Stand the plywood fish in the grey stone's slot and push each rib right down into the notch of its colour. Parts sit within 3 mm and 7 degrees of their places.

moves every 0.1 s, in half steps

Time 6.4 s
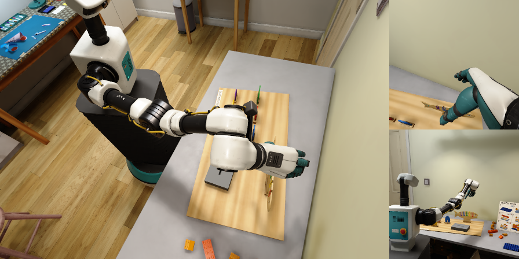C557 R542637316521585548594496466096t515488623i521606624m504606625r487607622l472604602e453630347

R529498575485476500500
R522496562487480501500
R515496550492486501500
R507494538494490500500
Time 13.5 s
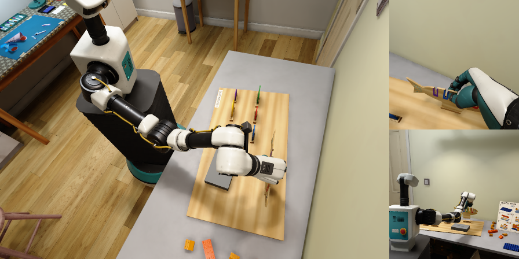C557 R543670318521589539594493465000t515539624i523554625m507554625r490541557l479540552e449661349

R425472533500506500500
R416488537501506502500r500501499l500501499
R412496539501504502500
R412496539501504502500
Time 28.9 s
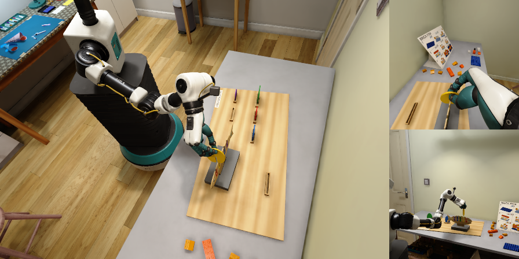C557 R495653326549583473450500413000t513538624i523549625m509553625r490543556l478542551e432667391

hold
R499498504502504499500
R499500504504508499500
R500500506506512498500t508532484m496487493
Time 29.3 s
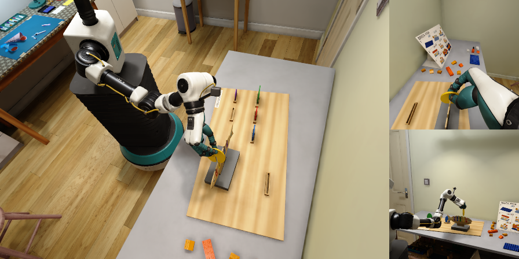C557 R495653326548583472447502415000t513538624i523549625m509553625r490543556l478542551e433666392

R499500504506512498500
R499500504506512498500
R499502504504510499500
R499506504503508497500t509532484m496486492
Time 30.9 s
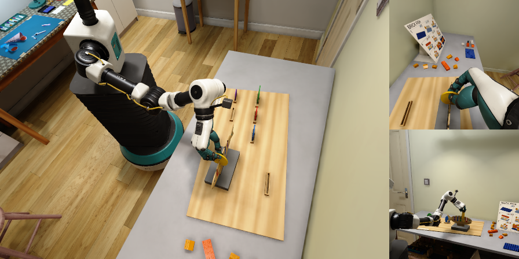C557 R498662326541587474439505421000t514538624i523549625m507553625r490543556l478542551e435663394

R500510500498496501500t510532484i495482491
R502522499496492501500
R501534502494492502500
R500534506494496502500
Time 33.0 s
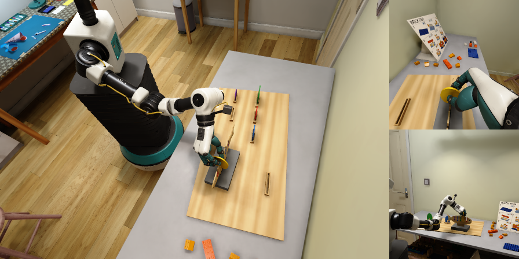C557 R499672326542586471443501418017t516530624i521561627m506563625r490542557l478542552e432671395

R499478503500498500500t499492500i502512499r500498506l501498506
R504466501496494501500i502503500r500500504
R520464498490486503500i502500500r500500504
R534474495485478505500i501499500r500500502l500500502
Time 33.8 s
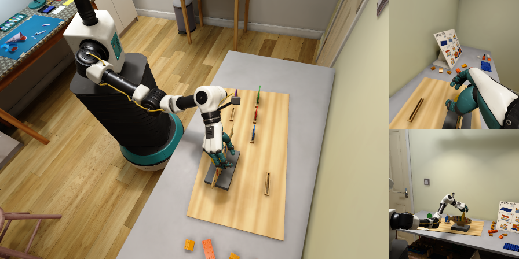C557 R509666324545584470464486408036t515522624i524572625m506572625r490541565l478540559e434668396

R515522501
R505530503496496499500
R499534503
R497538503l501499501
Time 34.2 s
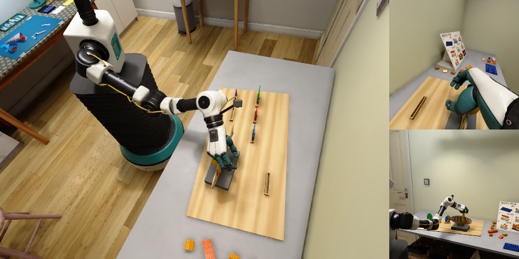C557 R512671323546583469468482407036t515522624i524572625m506572625r490540566l478540559e433671396

R499538503502500499500
R499538503
R499534503
R499528503
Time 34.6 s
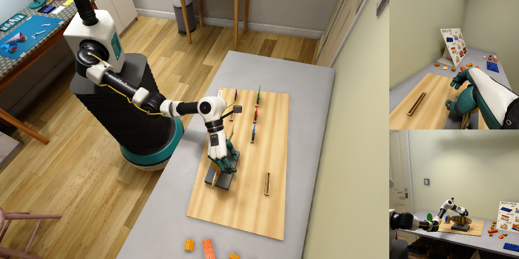C557 R512678323546583469469482407036t515522624i523572625m506572625r490540566l479539560e431674397

R499524503
Rr500500501
Rl499500500
hold
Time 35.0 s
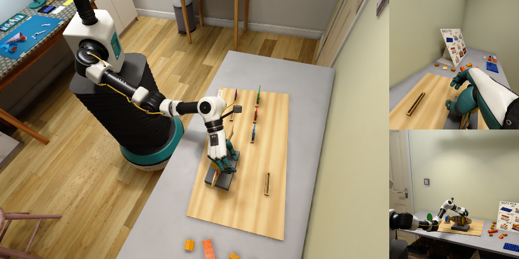C557 R512679324545584469469482407036t515522624i523572625m506572625r490540565l479539559e432673397

Rl500501500
R501516502
R499500503501500497500
R500476506499498498500l500500501
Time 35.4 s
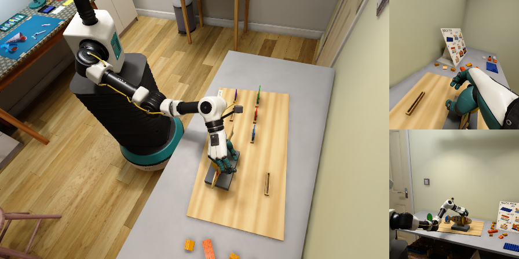C557 R512679324543585470470482406036t515522624i523572625m506572625r490540566l479540559e432673397

R502442514499496496500
R505424530499488496500
R513444553501474497500
R524476568503466501500
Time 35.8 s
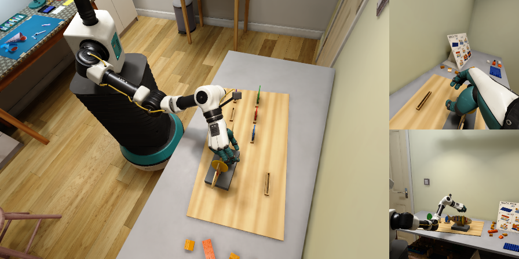C557 R514668331548584475481483403036t515522624i523572625m506572625r490540566l479539560e433671398

R530492574503462501500
R531496576503460501500
R528498575503460501500
R528496575503462501500
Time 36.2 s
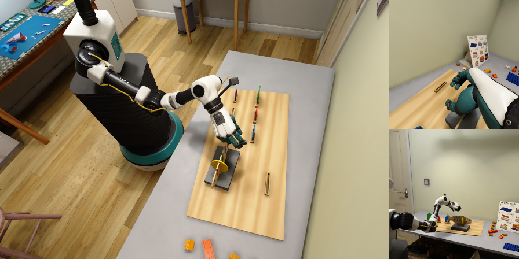C557 R520668344551585489505484401036t515522624i523572625m506572625r490540566l479539560e433676402

R530496574503462501500
R530496574504462501500
R530498574505462503500
R531498576503460503500
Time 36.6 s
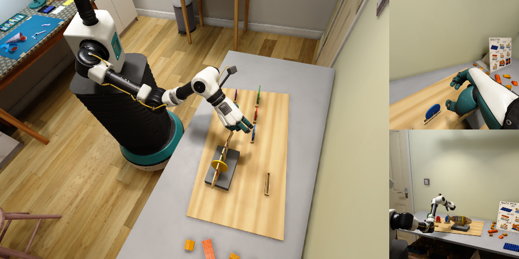C557 R528668362550586507534487407036t515522624i523572625m506572625r490540566l479539560e434677406

R531496576503460501500
R530498574503462501500
R532500576503462501500
R532502576503462501500
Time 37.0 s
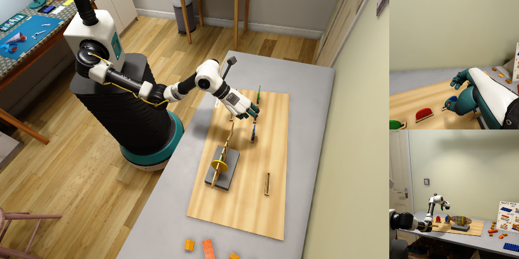C557 R534669377545587521558489419036t515522624i523572625m506572625r490540566l479539560e436676411

R532504576503462501500
R533506578504460501500
R533508578504462501500
R532514580503462501500
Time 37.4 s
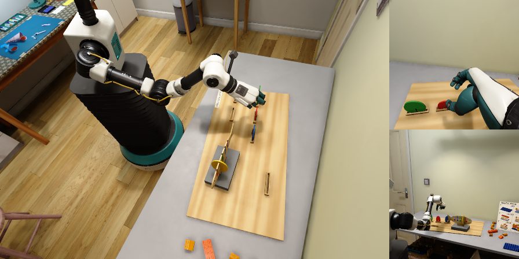C557 R541671393537587534578492438036t515522624i523572625m506572625r490540566l479539560e438674415

R535520583503462501500
R534524581503462501500
R532526574503466501500
R526520561503472501500
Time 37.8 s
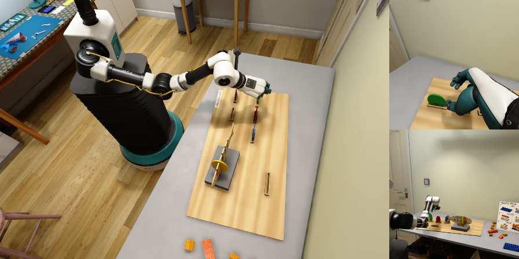C557 R547676408526586543590493458036t515522624i523572625m506572625r490540566l479539560e442669419

R518514545503480501500
R509506529500488500500
R502500514
R497498505
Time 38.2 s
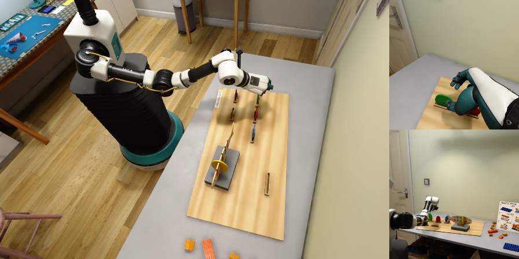C557 R550679414522586546594494467036t515522624i523572625m506572625r490540566l479539560e443665421

hold
hold
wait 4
R501508508t500504500i500495500m500496500
R502522514t500505500
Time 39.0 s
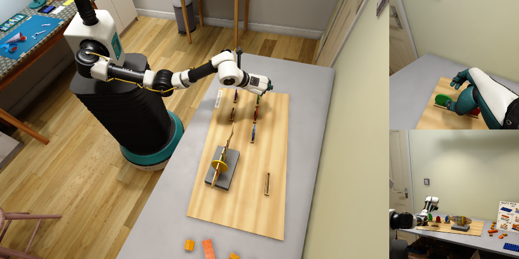C557 R550679414522586546594494466034t515523624i524571625m506571625r490540566l479539560e443666421

R505536522i500495500m500496500
R507540523t499504500i500495500m500496500
R507536523t499504500i500495500m500496500
R504528520t500504500i500495500m500496500
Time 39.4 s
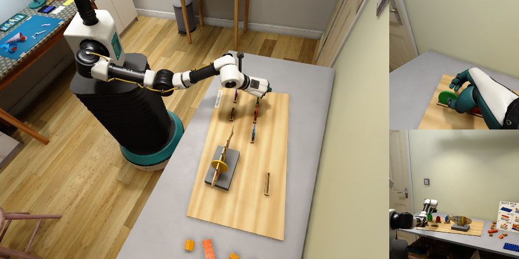C557 R552688418522586546594494467022t515528624i524564626m506565625r490540566l479539560e443668424

R501512510t500504500i500495500m500496500
Rt500504500i500495500m500496500
Rt500504500i500494500m501496500
Rt500504500i500494500m501495500
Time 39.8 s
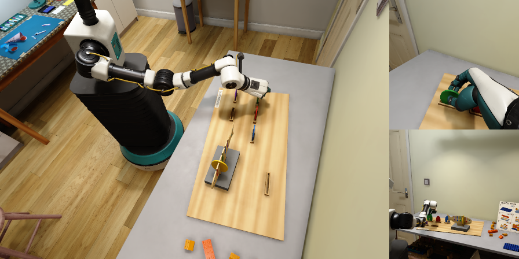C557 R552690419522586546594494467011t515533624i524557626m506560625r490540566l479539560e442668425

Rt500504500i500494500m500495500
Rt500504500i500495499m500495500
Rt500504500m500495500
Rt500499500m500495500
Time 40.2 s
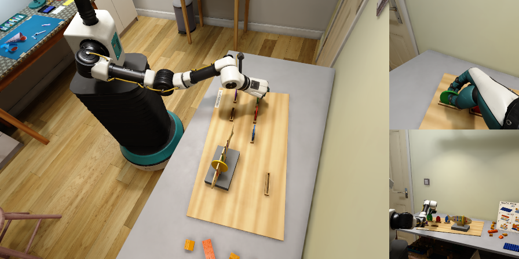C557 R552690419522586546594494466002t515536625i524552626m507554625r490540566l479539560e442668425

Rt500504498i499497499m500499499r500500499l500500499
Rt501509497i499496499m499499498r500500498l500500498
Rt501514495i498495498m499498497r500500497l500500497
Rt501512497i498494498m499496498r500500497l501500497
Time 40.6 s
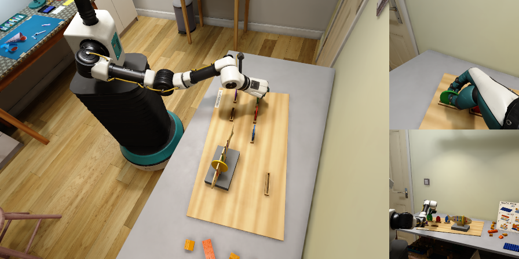C557 R552690419522586546594494466000t515538624i524552626m506554625r490540564l479539558e442668425

Rt501510497m500496498r500500497
R497488503t502518493i498489495m500492496r500500497l501501498
R497474503t504528486i496484492m499487493r500500497l500500498
R498454501500502500500t504531485i495483492m499486493r500500497l500500498
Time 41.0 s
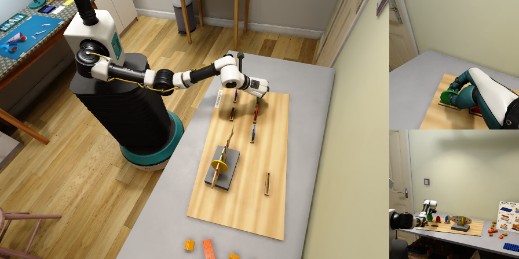C557 R552689420522586546594494466000t515539624i524551625m506553624r490540561l479540555e443668425

R497438499r500500497l500500498
R488426489500508500500t505531484i493485493m501486492l500501498
R475420468500520500500t506532484r500501498l500501498
R463424449502530499500
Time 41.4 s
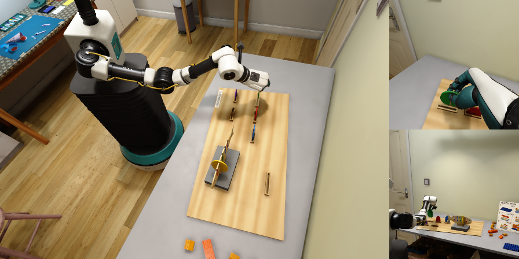C557 R551675417525586544592494460000t514539624i524550625m504553625r490540558l479541552e444665424

R455434437502536499500
R452446434501538502500r499501499l500501499
R454450435501540502500
R454452435500540500500i495483491r500502499
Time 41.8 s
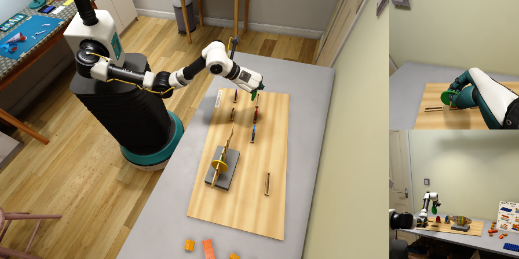C557 R542663403536586537578495437000t514539624i524551625m504553624r490541557l478542551e442668421

R454452435500540500500
R454454435502540499500
R454456435502540499500
R455462437501540502500
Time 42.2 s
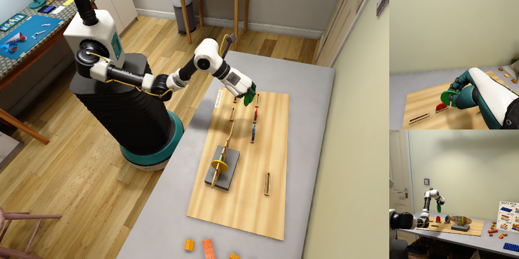C557 R533655388545585527557495418000t514539624i523551625m504552624r490543556l478542551e441669417

R455464437501540502500
R454468435500540500500
R454472435500538500500
R456476434500540500500
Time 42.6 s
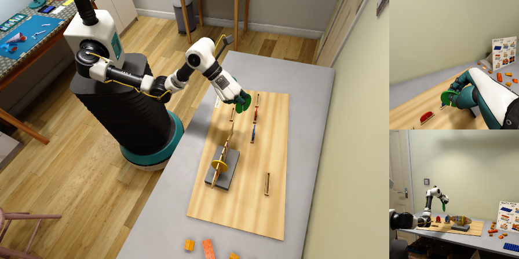C557 R525649374551585514532496405000t514539624i523551625m504552624r490543556l478542551e441667413

R457480436500540500500
R457484436500540500500
R455488437501540502500
R455490437501540502500
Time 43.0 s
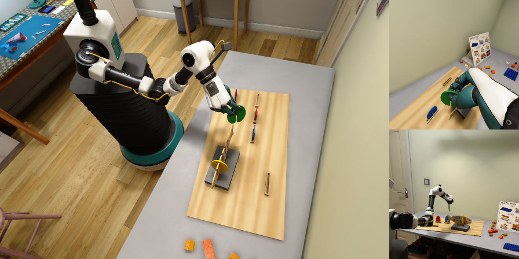C557 R517646362553585501508497400000t514539624i523551625m504552624r490543556l478542551e440665408

R457494438500540500500
R457496436502540499500
R457496436502540499500
R457496438500538500500t505531484r499501500
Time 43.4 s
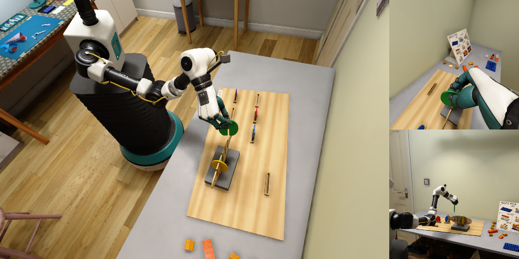C557 R508646346551585486477498403000t514539624i523551625m504552624r490543556l478542551e439663402

R460498439500538500500
R465504448500532500500
R473512462500524500500
R482520476500516500500
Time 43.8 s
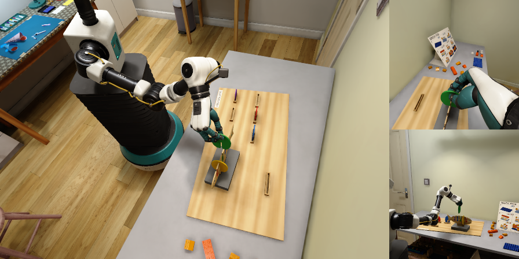C557 R501647335546585475455498410000t514539624i523551625m504553624r490543556l478542551e438661398

R491522490
R496516501
hold
hold
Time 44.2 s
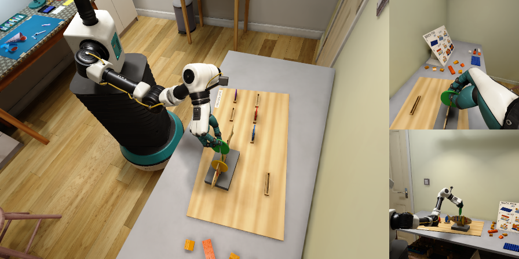C557 R500652333545585474452499412000t514539624i523551625m504553624r490543556l478542551e436664397

hold
Rt504531485i495482491
hold
hold
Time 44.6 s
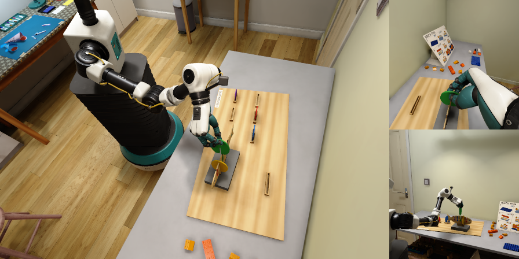C557 R500651333545585474453499412000t514538624i525550625m504553624r490543556l478542551e437664397

hold
hold
hold
R499500503501504497500
R499502504503508495500
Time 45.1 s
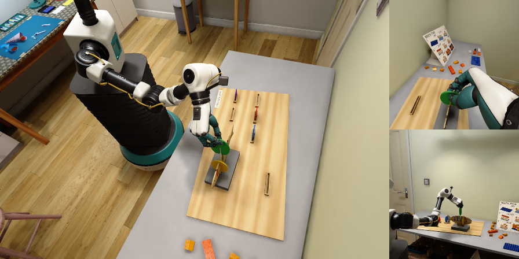C557 R500651333546585474452499412000t513538624i525549625m504553624r490543556l478542551e437664397

R499506504503510495500t505532484i493482491
R499508504503508495500
R499512503
R501514502501502502500
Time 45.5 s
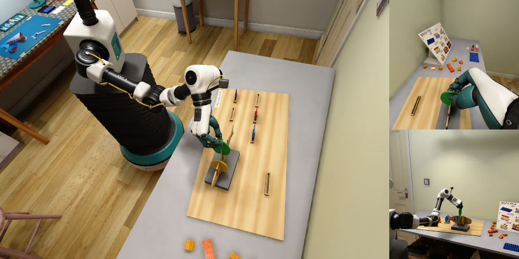C557 R500654333547584473447502415000t513538624i524550625m504553624r490543556l478542551e436664398

R503516501
R504520501501500504500
R503524501
R503524501501500504500
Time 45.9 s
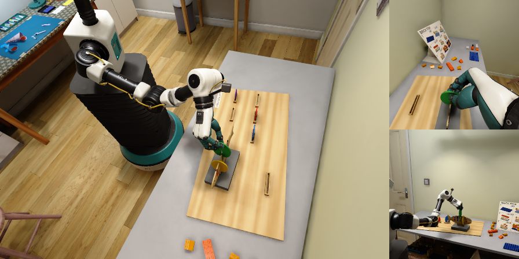C557 R501658333545585473447502415000t513538624i524549625m504553624r490543556l478542551e436665398

R501516502
hold
R499500503t506532484i494481489
hold
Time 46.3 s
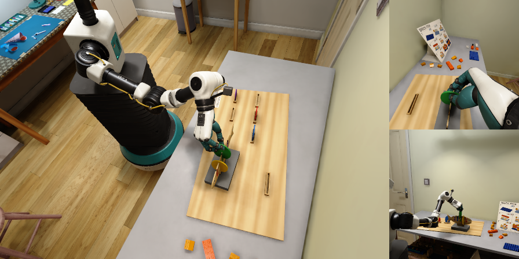C557 R501661333544586473447501415000t513538624i524550625m504553624r490543556l478542551e436666398

hold
R500508500504498501500i495482490
R501522497
R500530500
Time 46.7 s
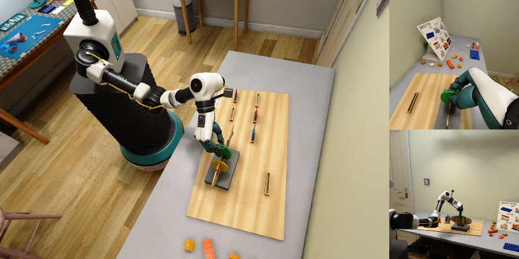C557 R502663333544586475447503415000t513538624i524550625m504553624r490543556l478542551e436667398

R499534504498500501500
R499532504496500501500
R499526504496500501500
R499516503
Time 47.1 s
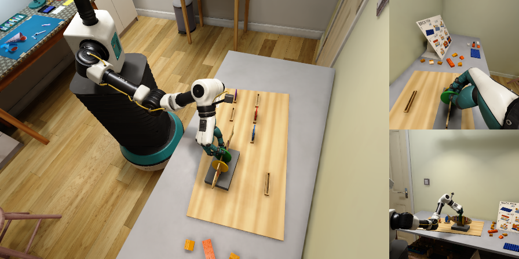C557 R502669333543586474447501415000t513538624i524550625m504553624r490543556l478542551e434671398

hold
Ri494481490
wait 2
Rt503517493i497490495m501493496
Rt500499500i500499500m500499500
